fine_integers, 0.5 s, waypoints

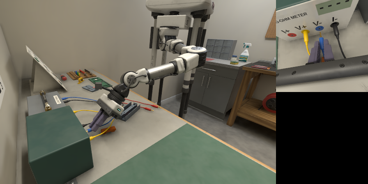R 956 -6 47, 67 -26 -69, -36 -93 0, 11. Base. Camera 1231 335 372, -80 -45 -40, -51 86 3
95637,-615,4683,27161,-5116,11580,1071,0,0,0

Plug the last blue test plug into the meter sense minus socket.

97175,-1245,4521,27193,-5047,11607,0,6,-4,0
